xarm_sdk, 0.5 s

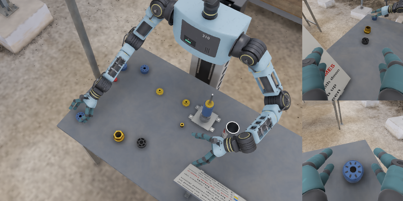R 654 -380 61, 84 -23 -50, -26 -97 0, 80, tips 19 -47 131, 19 49 131, -19 49 131, -19 -50 132. L 505 254 223, 48 -72 -50, -83 -56 0, 112, tips 19 66 131, 19 -66 131, -19 -66 131, -19 66 131. Base. Camera 917 352 1477, -35 -29 -89, -59 81 -3
right.set_servo_cartesian([653.9, -380.1, 61.3, 179.8, -60.2, -14.8])
right.set_gripper_position(609)
right.move_thumb(18.6, -47.3, 131.2)
right.move_index(18.6, 49.0, 131.3)
right.move_middle(-18.6, 49.1, 131.4)
right.move_ring(-18.6, -49.5, 131.6)
left.set_servo_cartesian([505.1, 254.5, 222.6, 179.9, -60.0, -55.8])
left.set_gripper_position(850)
left.move_thumb(18.6, 66.1, 131.1)
left.move_index(18.6, -66.1, 131.1)
left.move_middle(-18.6, -66.1, 131.0)
left.move_ring(-18.6, 66.1, 131.0)
base.move(0.0, 0.0, 0.0)

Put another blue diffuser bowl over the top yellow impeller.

right.set_servo_cartesian([654.1, -380.1, 35.0, 179.7, -60.2, -14.7])
right.set_gripper_position(357)
right.move_thumb(18.6, -32.0, 131.3)
right.move_index(18.6, 30.3, 131.4)
right.move_middle(-18.6, 30.4, 131.4)
right.move_ring(-18.6, -30.9, 131.6)
left.set_servo_cartesian([505.1, 254.5, 222.6, 179.8, -60.1, -55.7])
